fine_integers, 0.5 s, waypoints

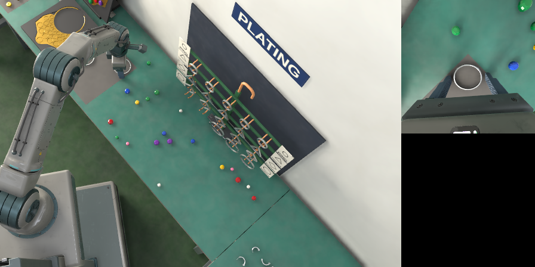R 570 -347 13, 0 0 -100, -99 17 0, 81. Base. Camera -181 -359 1485, 28 -15 -95, -21 -97 9
56950,-34715,1331,20247,-23987,16,8066,0,0,0

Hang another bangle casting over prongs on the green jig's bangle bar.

56992,-34796,1241,20146,-24082,77,5566,-45,-2,-1
